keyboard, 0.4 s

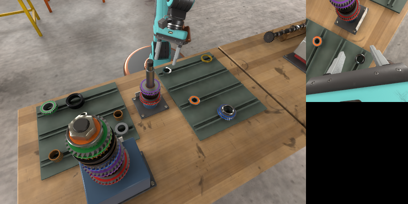R 58 453 536, -20 88 -43, -91 0 42, 68. Camera 559, 1 82 58, 100 -1 0

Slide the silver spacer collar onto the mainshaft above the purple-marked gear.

> d8 f20 w14 x8
